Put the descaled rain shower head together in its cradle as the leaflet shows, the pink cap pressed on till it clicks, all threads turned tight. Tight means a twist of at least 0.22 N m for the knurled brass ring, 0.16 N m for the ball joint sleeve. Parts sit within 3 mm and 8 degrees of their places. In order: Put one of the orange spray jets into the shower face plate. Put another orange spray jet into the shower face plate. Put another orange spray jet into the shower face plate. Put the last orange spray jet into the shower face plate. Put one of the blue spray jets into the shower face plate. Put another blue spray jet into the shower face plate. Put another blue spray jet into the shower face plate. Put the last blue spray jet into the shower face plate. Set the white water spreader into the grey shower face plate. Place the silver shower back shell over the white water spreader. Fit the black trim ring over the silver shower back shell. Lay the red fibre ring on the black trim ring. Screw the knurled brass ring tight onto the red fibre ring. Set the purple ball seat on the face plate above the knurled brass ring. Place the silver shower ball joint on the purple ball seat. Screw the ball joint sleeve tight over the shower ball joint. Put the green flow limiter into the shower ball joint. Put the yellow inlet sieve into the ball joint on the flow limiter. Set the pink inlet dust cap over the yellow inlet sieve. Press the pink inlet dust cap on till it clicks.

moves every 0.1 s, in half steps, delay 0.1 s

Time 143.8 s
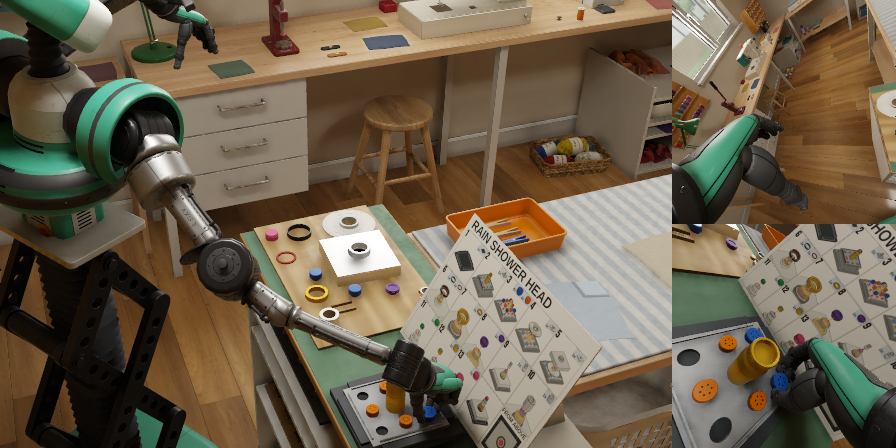C533 R547784527503600499563499578024t515526625i524565625m507566626r490542558l478542552e460714538 L421695719500600500440500420096t515512623i521394624m504394625r487393622l472396602e335688723

Rt500498500i500503500m500503500
Rt500497500i500503500m500503500
R500496500t500496500i500503500m500505500r500499502l500499501
R502490500t500498499m500505500r500499505l501497503
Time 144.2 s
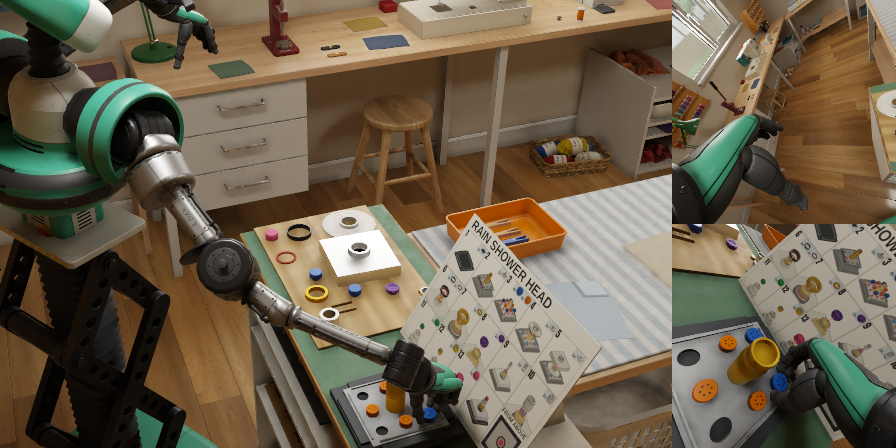C533 R547784527503600499563499578030t515523625i524569625m507568625r490542558l478542552e460714538 L421694719500600500440500420096t515512623i521394624m504394625r487393622l472396602e335688723

R500476500m500503500r500500504l501498504
R500458502i500501500m499500500r500500503
R496432506500498500500t500501500m500499500r500500502l500500502
R492412514500494500500t500498500i500503500m500501500l500500502
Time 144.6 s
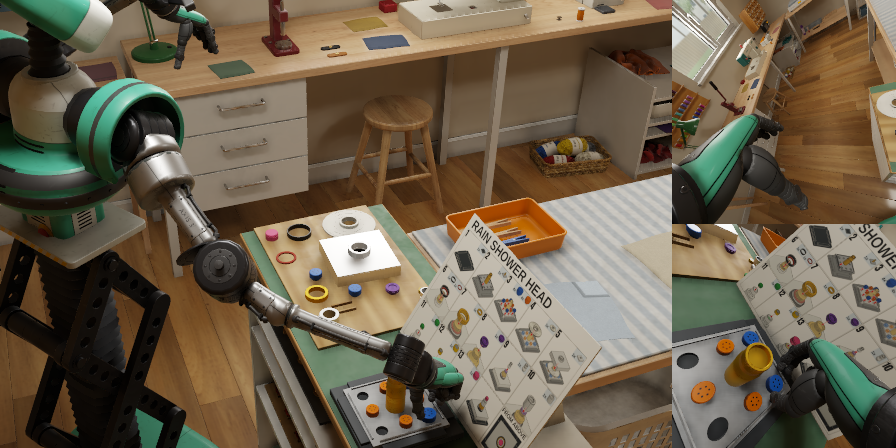C533 R547778528503600499563499578034t515522624i524570625m506572625r490542563l479539556e457713535 L421695719500600500440500420096t515512623i521394624m504394625r487393622l472396602e335688723

R479410537500486500500r500500502e461488463
R465424563500478500500l500500502
R454446583500470500500r500499501
R450464595500466498500r500499501l500500502
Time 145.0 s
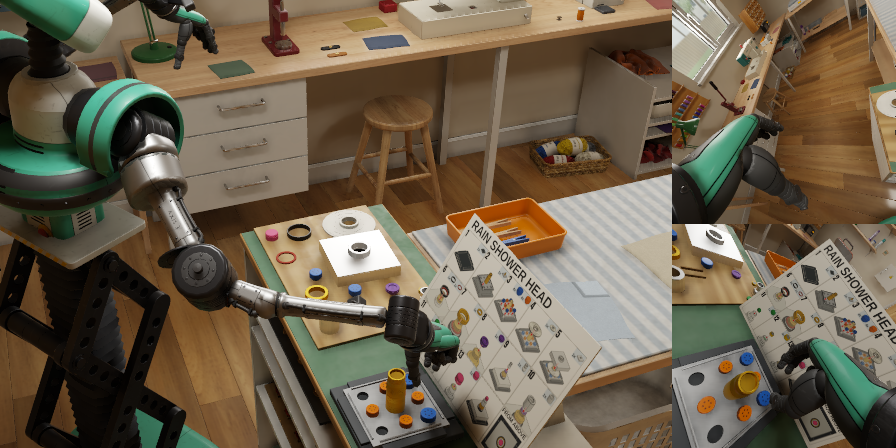C533 R542761536504600498554500584038t515520624i524573625m506573625r490541565l478539558e448712529 L421695719500600500440500420096t515512623i521394624m504394625r487393622l472396602e335688723

R448476599500464500500
R446484601500462500500
R446490601502462500500e484508498
R444498603502462500500e488506500
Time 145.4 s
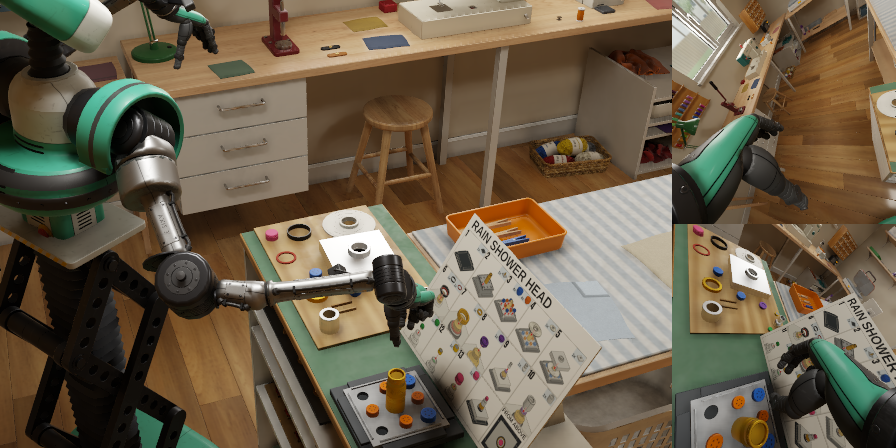C533 R533757556506600498531500595038t515520624i524573625m506573625r490540566l478539560e443715528 L421694719500600500440500420096t515512623i521394624m504394625r487393622l472396602e335688723

R444506603502462500500e494506502
R446514603502462498500
R448522601502462498500
R450528599502464500500
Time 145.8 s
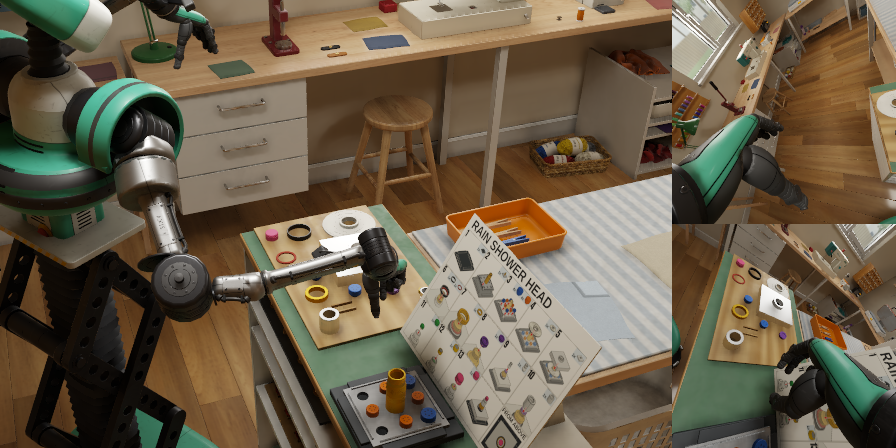C533 R522758576507600499506500600038t515520624i524573625m506573625r490540566l478539560e442717528 L421695719500600500440500420096t515512623i521394624m504394625r487393622l472396602e335688723

R450532597502464500500
R448534597502464498500
R448534597502464498500
R448534595502464498500e530502519
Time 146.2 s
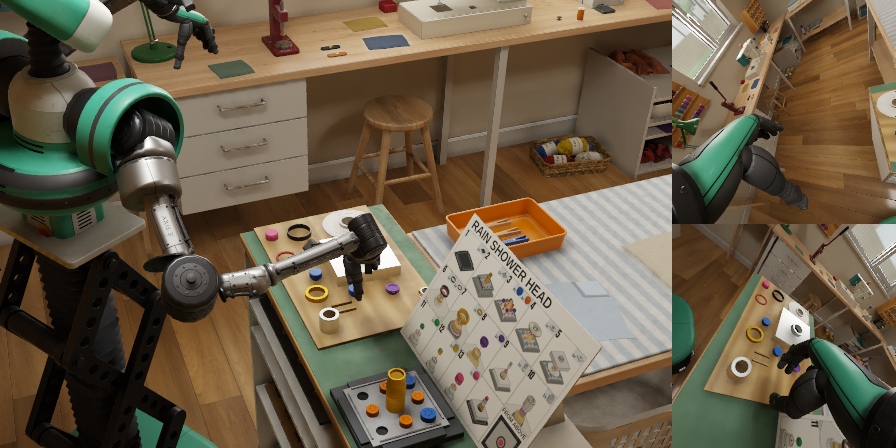C533 R512765596508600501481500598038t515520624i524573625m506573625r490540566l478539560e446719532 L421695719500600500440500420096t515512623i521394624m504394625r487393622l472396602e335688723

R450534595502466498500
R450534595500466498500
R450534597502466498500
R450534595502464500500
